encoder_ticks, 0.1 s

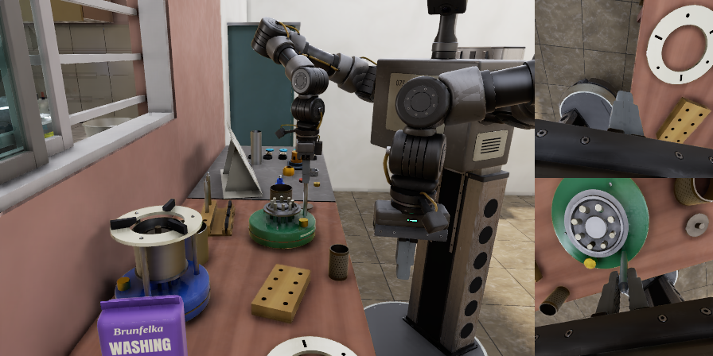R joints 116 19 -120 134 -58 4 55, 384 -154 178, 0 0 -100, -58 -82 0, 12. L joints 112 48 -120 106 -73 11 20, 499 371 182, -1 0 -100, 81 -59 0, 0. Torso joints 661. Base. Camera 956 796 542, -40 -86 -31, -91 42 0
3366,2262,683,3568,1386,2094,2670,12,3327,2595,681,3258,1213,2172,2272,0,661,0,0,2048

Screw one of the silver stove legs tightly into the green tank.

3370,2260,683,3573,1387,2094,3023,9,3329,2596,681,3260,1212,2173,2273,0,660,0,0,2048
